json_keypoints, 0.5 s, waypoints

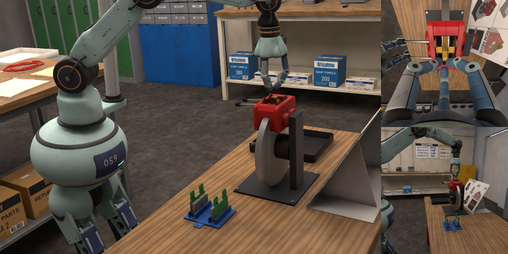R 568 241 342, 1 -1 -100, 87 -50 1, 9, tips 0 -13 146, 10 6 146, -11 6 146. Base. Camera 1156 -986 749, -56 75 -36, 82 56 -10
{"arm": {"points": [567.4, 241.7, 462.4, 555.7, 248.3, 342.3, 581.3, 233.7, 342.6], "thumb": [0.0, -13.1, 146.0], "index": [10.5, 5.9, 145.7], "middle": [-11.4, 6.3, 145.7]}, "base": [0.0, 0.0, 0.000]}

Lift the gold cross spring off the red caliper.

{"arm": {"points": [567.8, 240.7, 452.9, 549.1, 251.3, 332.7, 588.6, 228.7, 333.2], "thumb": [0.0, -20.7, 146.8], "index": [17.9, 10.6, 146.7], "middle": [-18.1, 10.4, 146.5]}, "base": [-0.2, 0.0, 0.000]}
